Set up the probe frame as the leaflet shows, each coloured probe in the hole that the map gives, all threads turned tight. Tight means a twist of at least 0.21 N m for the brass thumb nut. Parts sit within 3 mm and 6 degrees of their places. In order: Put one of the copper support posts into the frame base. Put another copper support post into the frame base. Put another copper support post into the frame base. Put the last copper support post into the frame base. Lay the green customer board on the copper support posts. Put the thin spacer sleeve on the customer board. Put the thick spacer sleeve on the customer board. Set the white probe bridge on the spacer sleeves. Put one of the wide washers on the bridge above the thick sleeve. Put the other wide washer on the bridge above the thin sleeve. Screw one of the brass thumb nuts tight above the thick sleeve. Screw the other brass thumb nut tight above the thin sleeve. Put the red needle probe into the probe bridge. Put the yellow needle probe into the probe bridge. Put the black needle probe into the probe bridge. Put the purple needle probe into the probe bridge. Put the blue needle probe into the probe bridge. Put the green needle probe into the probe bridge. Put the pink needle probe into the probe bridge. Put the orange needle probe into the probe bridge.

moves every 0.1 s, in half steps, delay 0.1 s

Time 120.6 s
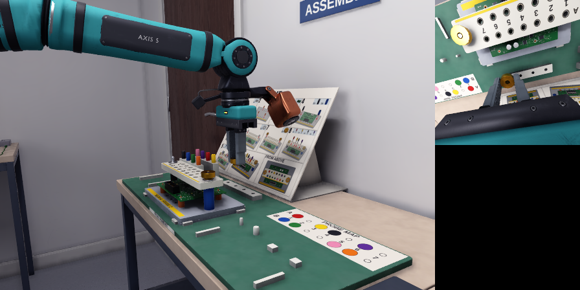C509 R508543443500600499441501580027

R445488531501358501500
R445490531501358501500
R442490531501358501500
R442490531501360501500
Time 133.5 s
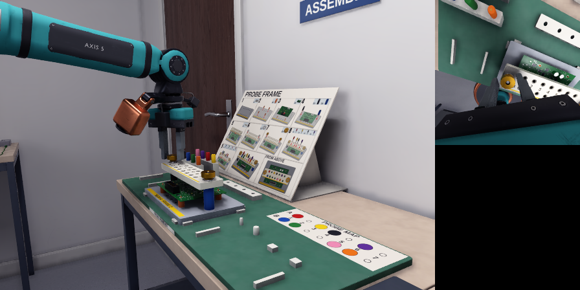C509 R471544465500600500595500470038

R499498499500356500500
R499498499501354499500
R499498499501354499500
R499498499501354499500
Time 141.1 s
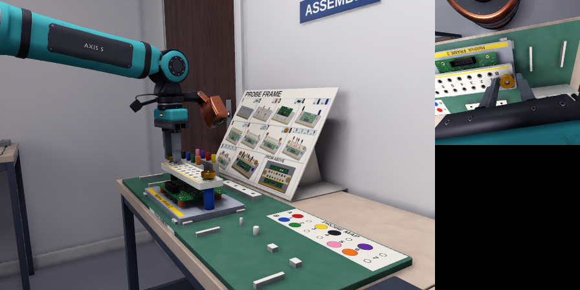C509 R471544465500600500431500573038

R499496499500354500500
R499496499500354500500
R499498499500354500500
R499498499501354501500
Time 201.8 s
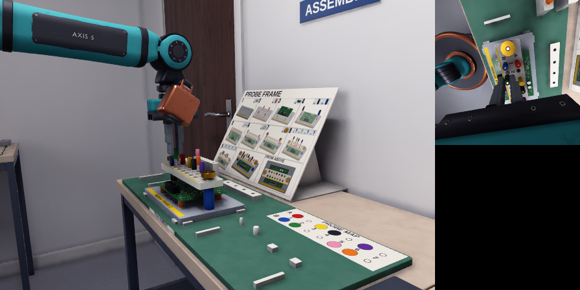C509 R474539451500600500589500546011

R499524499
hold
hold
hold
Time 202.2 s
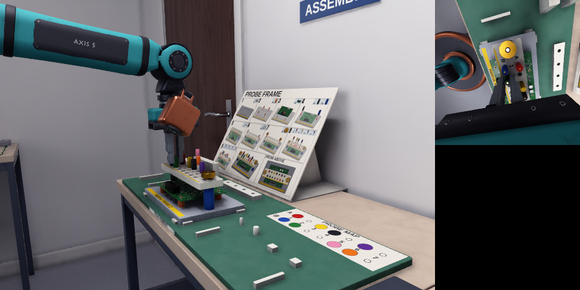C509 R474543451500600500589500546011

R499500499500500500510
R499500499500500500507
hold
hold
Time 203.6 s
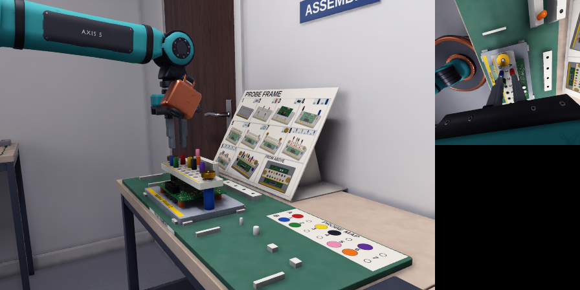C509 R476535462500600499589500546023

R516520639
R516522639
R516520639
R516522639
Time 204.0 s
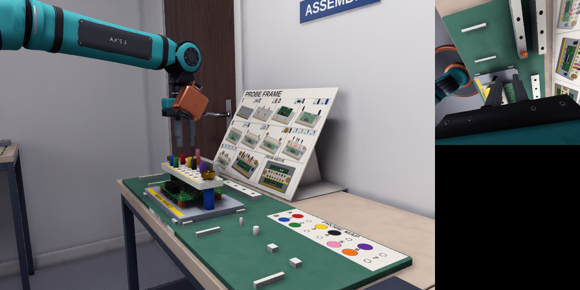C509 R479539485500600499589501546023

R516522639
R516522639
R516520631
R514518618
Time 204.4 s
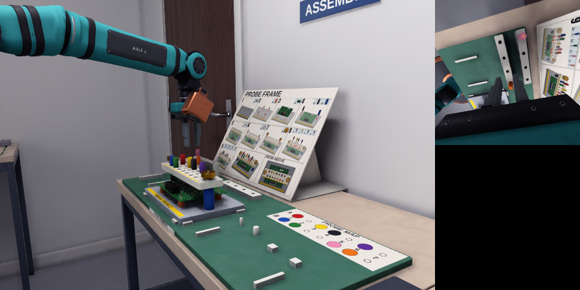C509 R481542504500600499589501546023

R510514593
R507508566
R505504537
R502500515
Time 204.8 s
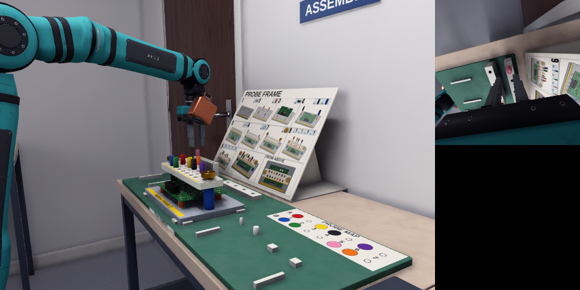C509 R483545521500600499589501546023

hold
hold
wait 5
R501496496
hold
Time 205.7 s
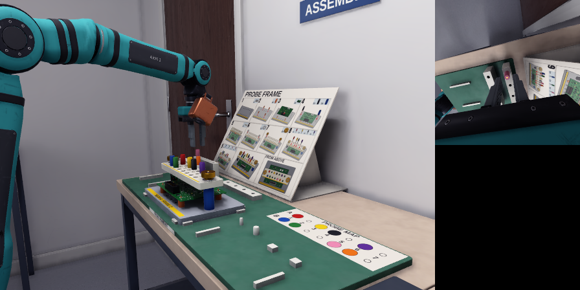C509 R484545524500600500589500546023

hold
hold
hold
R498510496
R498522496
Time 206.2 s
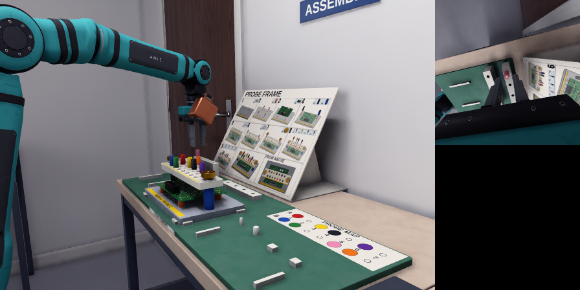C509 R484545523500600500589500546023

R498532496
R498530496
R498520496
hold
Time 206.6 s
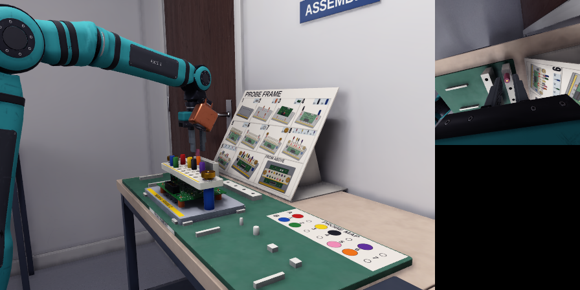C509 R484551523500600499589500546023

R499502499
hold
R499498499501500499477
hold
R500496497
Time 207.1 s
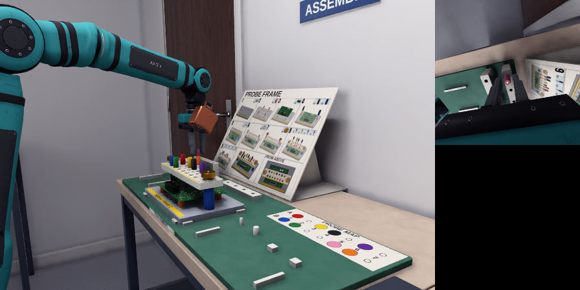C509 R484551523500600500589500546023

hold
hold
hold
hold
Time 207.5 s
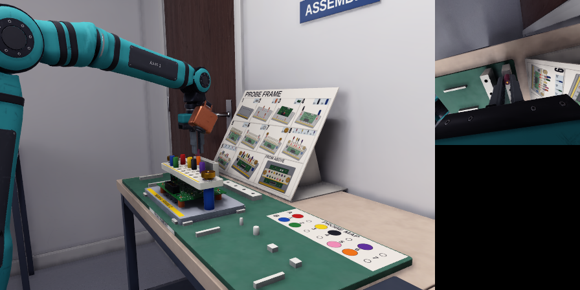C509 R484551523500600500589500546011

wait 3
R500480497
R500458497
R500428497
R500408492
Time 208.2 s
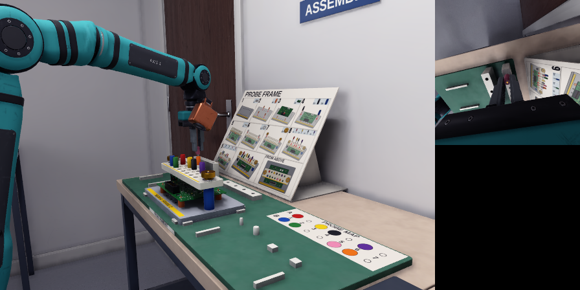C509 R484546523500600500589500546011

R498412463
R498428428
R496452391
R497468370
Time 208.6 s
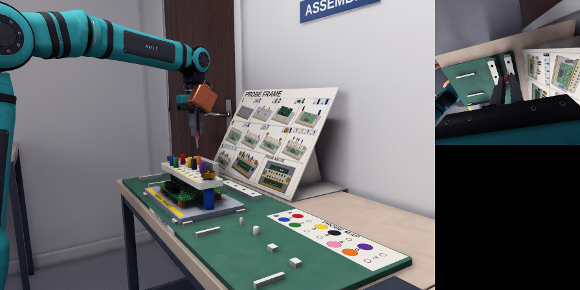C509 R484535517500600500589500546011

R496474359
R495474354
R496472353
R496468353
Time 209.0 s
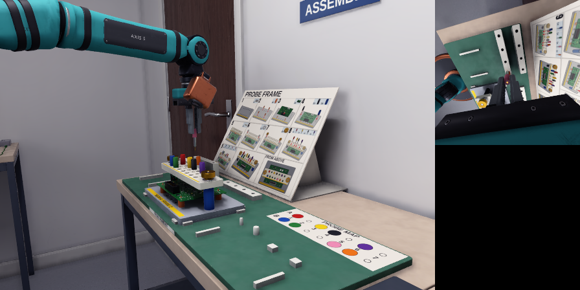C509 R483530492500600501589499546011

R497466354
R496468356
R496470356
R495476354
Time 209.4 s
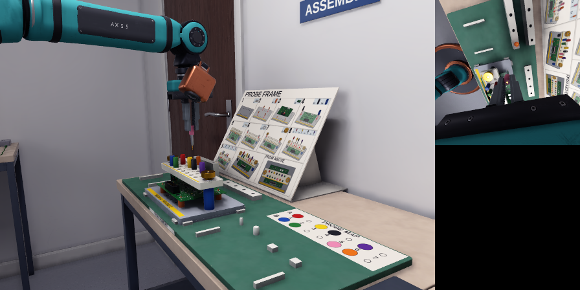C509 R483526469500600501589499546011

R496482353
R496494356
R497512367
R496532386497500500500
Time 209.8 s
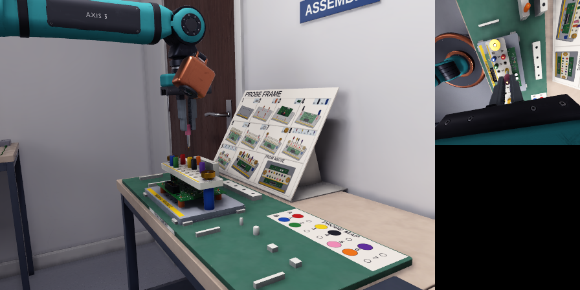C509 R483524449500600501589499546011

R497540417
R499540448
R500528473
hold
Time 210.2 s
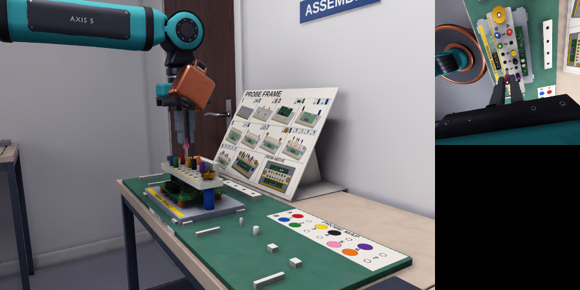C509 R483531435500600500589500546011

hold
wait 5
R497498500
R496498502
hold
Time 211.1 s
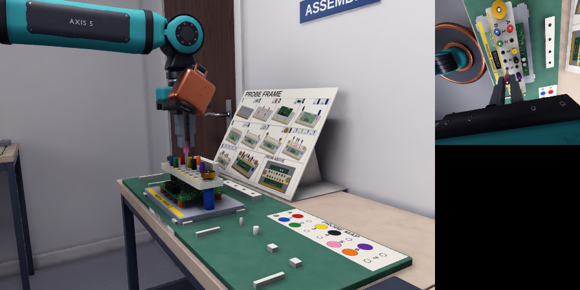C509 R483531435500600500589500546011

hold
hold
R499508499
R500520497
R500530497
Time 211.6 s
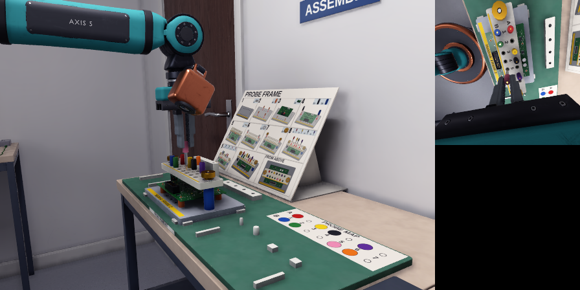C509 R482532435500600500589500546011

R499534499
R499538499
R499540499
R499538499
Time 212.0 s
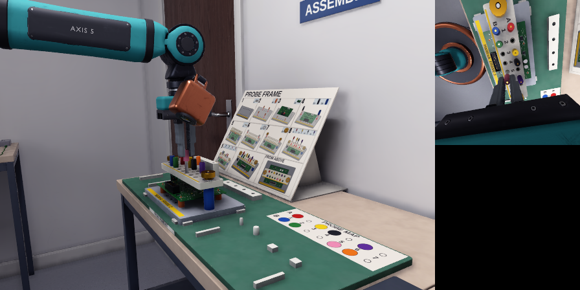C509 R482538435500600500589500546011

R499534499
R497522500
hold
R497504500
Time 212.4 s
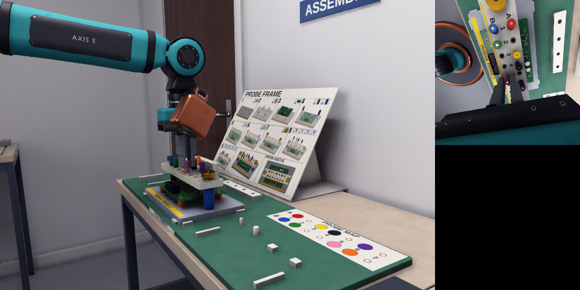C509 R483543435500600500589500546011

hold
hold
R499500499500500500510
R499500499500500500507
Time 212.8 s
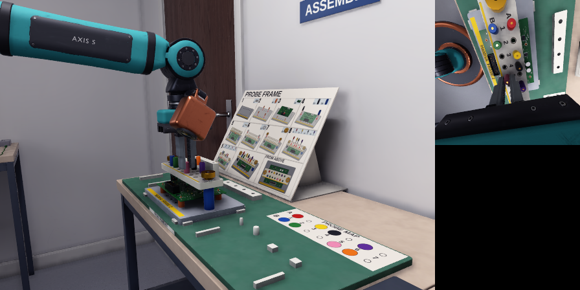C509 R482543435500600500589500546021

R499500499
hold
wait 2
R499484499
R499470499
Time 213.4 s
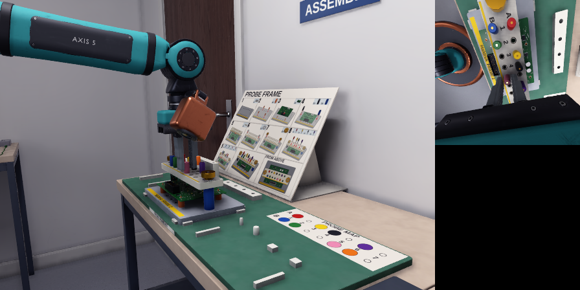C509 R482544435500600500589500546018

R497450500
R497442506
R501452541
R504472579500500500505
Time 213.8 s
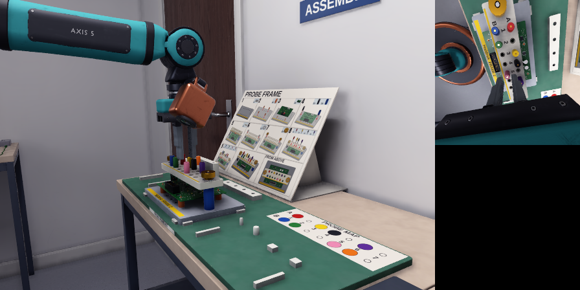C509 R482536436500600500589500546018

R507492612
R506504621
R504510623
R504512620
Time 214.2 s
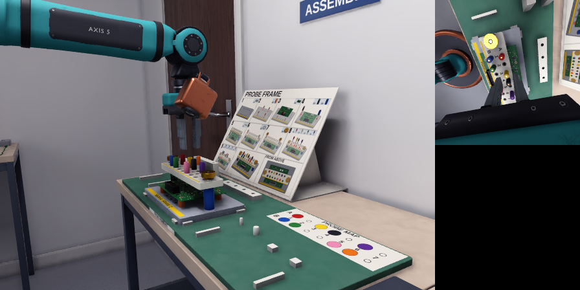C509 R484535452500600499589500546023

R506518621
R506524619
R505530616
R505534613
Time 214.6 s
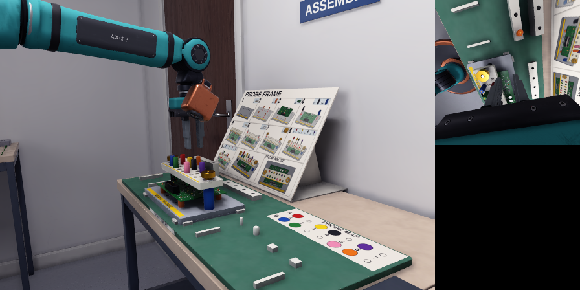C509 R485538471500600499589500546023

R503534603
R504530590
R502522566
R501514547
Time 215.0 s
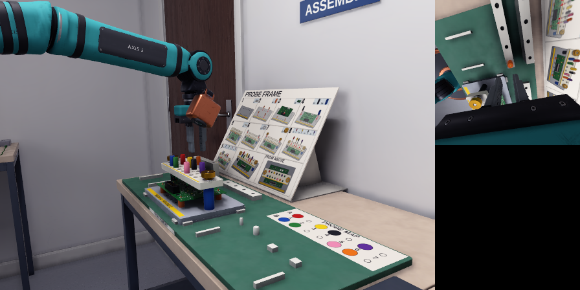C509 R486544489500600499589500546023

R500506527
hold
hold
hold
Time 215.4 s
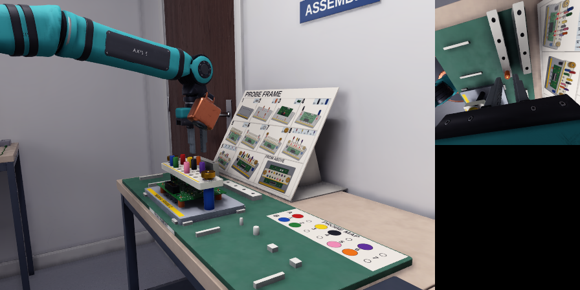C509 R486545493500600499589500546023

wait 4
R500512497
R500524497
R499532499
R499530499
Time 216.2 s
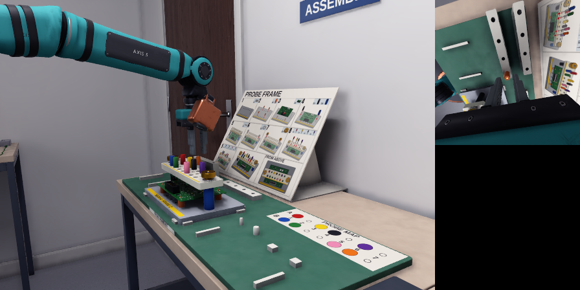C509 R486548492500600500589500546023

R497522497
hold
hold
hold
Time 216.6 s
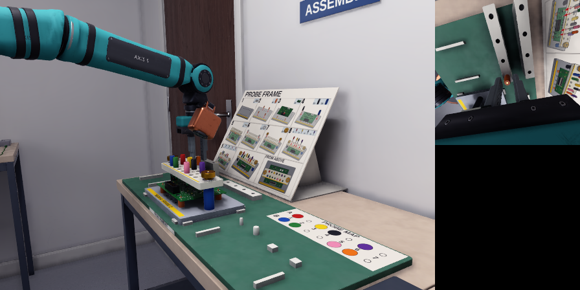C509 R486551492500600500589500546023

R499498499500500500477
hold
hold
hold
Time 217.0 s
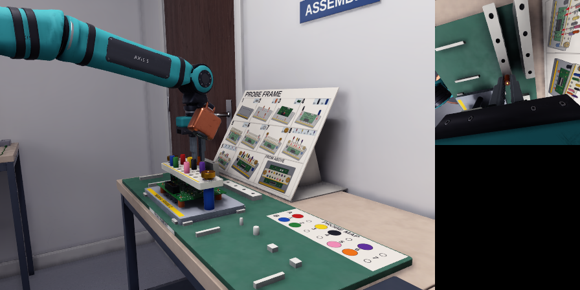C509 R486551492500600500589500546011

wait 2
R500480500
R500460500
R499428499
R498408493
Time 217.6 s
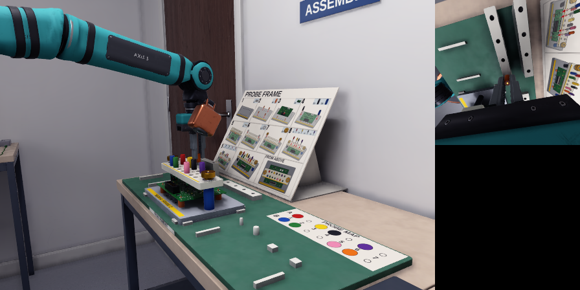C509 R486547493500600499589500546011

R498406466
R498418434
R497434400
R496446377
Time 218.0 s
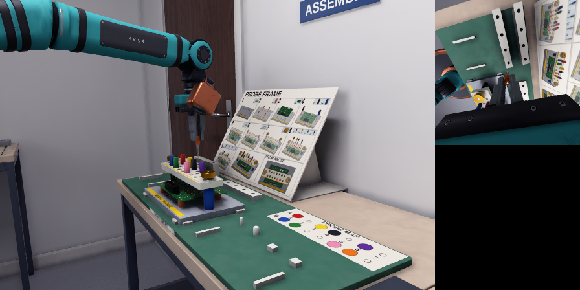C509 R486533485500600500589500546011

R497454367500500500500
R498458363
R498462363
R496468361
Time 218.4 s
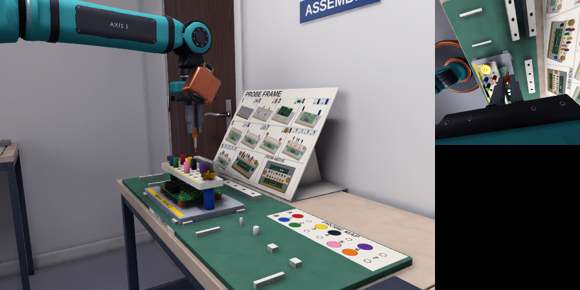C509 R486526463500600501589500546011

R495480360
R496488361
R497496376
R498502395
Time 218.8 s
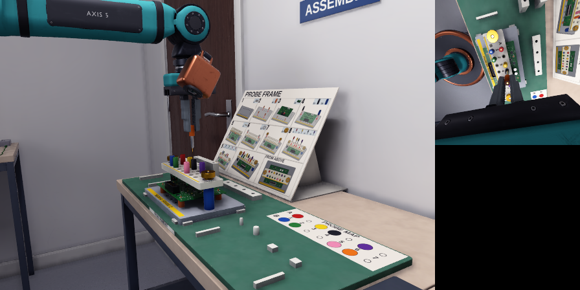C509 R485524442500600501589500546011

R498516425
R498530449
R497540468
R498540479
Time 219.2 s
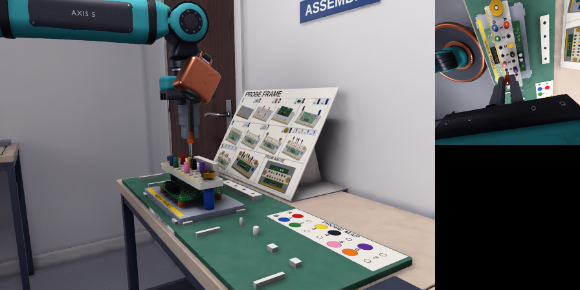C509 R485527432500600500589500546011

R498528487
hold
hold
hold
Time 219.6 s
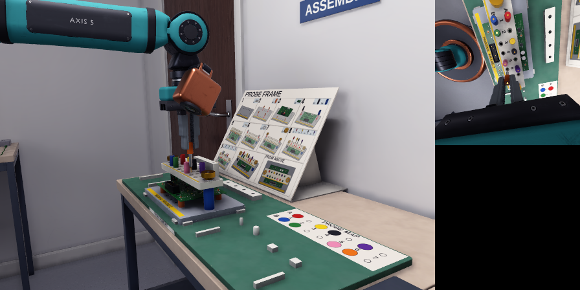C509 R485532430500600500589500546011

R497498500
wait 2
R499508499
R499518499
R499528499
R499534499
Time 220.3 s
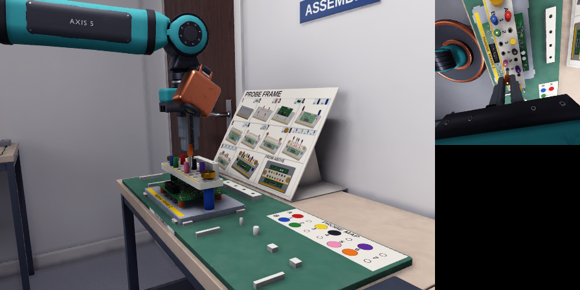C509 R485533430500600500589500546011

R499538499
R499540499
R497538500
R497534500
